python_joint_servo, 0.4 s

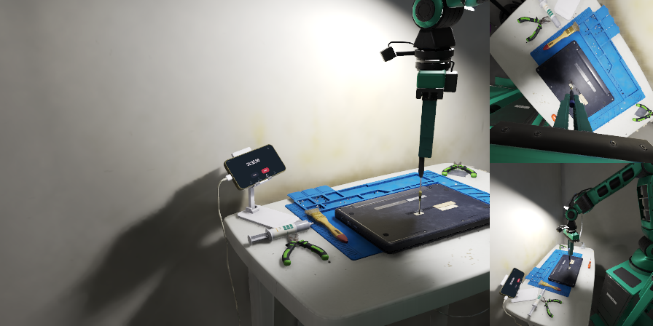R joints -50 19 13 110 7 49 147, 527 401 168, 1 4 -100, 100 1 1, 9. Camera -418 359 460, 86 41 -31, 41 -91 -8
arm.servo_j([-0.867, 0.328, 0.232, 1.928, 0.114, 0.850, 2.558])
arm.gripper.move(0.009)

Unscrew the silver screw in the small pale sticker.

arm.servo_j([-0.876, 0.346, 0.222, 1.933, 0.116, 0.841, 2.470])
arm.gripper.move(0.000)
